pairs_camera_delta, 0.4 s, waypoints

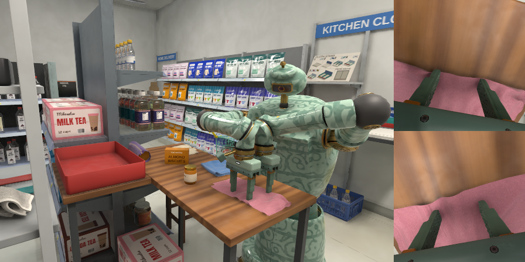R 148 204 792, -2 98 20, -59 -17 79, 62. L 227 195 845, -1 98 20, 58 17 -80, 61. Base. Camera 374, 2 -98 -20

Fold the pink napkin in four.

R: position x=+0 y=+7 z=+2 | L: position x=-1 y=+7 z=+1 rotation rx=+0.0 ry=-0.5 rz=-0.1 | base forward=+0 left=+0 turn_left=+0.0
